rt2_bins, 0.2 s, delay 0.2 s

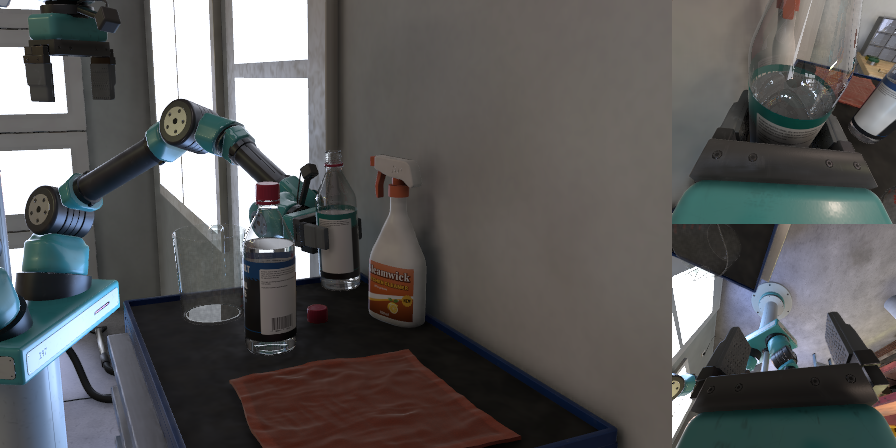R 433 -493 373, 0 0 -100, -41 -91 0, 94. L 790 -273 125, 74 -67 0, -67 -74 -7, 68. Camera 896 -1427 395, -9 97 -21, 100 10 0

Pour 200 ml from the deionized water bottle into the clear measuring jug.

0 128 128 128 128 128 128 0 117 127 130 148 107 122 82
